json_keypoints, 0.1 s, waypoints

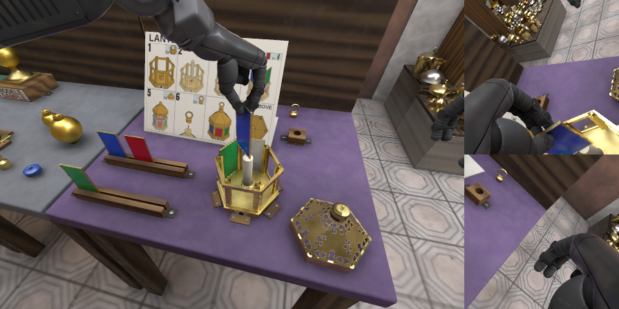R 490 -316 204, 0 0 -100, 100 1 0, 48, tips 15 15 125, 23 78 126, 6 79 126, -10 40 66, -21 39 60. L 516 31 245, 3 -6 -100, -54 84 -6, 0, tips 16 -41 124, 24 -53 125, 6 -53 125, -10 -42 56, -22 -42 51. Base. Head 6 32. Camera 189 9 451, 71 10 -70, 11 -99 -3
{"right": {"points": [490.0, -315.2, 324.2, 455.9, -315.8, 204.2, 523.9, -315.3, 204.2], "thumb": [15.1, 15.3, 124.6], "index": [23.5, 78.1, 125.6], "middle": [6.5, 78.5, 125.9], "ring": [-9.8, 40.1, 66.1], "little": [-21.5, 39.3, 59.7]}, "left": {"points": [512.0, 37.3, 364.6, 510.4, 39.1, 244.2, 521.2, 22.3, 245.5], "thumb": [15.5, -40.7, 123.6], "index": [24.4, -53.0, 125.4], "middle": [6.3, -53.2, 124.7], "ring": [-9.9, -42.1, 56.1], "little": [-21.9, -41.6, 50.8]}, "base": [0.0, 0.0, 0.000], "head": [0.113, 0.560]}

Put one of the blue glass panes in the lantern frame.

{"right": {"points": [490.0, -314.9, 324.5, 456.1, -315.4, 204.6, 523.7, -314.9, 204.5], "thumb": [15.2, 15.1, 124.6], "index": [23.3, 78.6, 125.6], "middle": [6.4, 78.6, 125.8], "ring": [-9.8, 40.1, 66.2], "little": [-21.3, 38.6, 59.0]}, "left": {"points": [531.1, -18.5, 358.6, 531.5, -17.8, 238.2, 539.7, -36.5, 239.8], "thumb": [21.6, -78.6, 100.1], "index": [18.0, -31.4, 114.3], "middle": [4.5, -34.7, 112.9], "ring": [-9.4, -40.8, 57.2], "little": [-21.5, -41.6, 50.6]}, "base": [0.0, -0.3, 0.000], "head": [0.114, 0.562]}
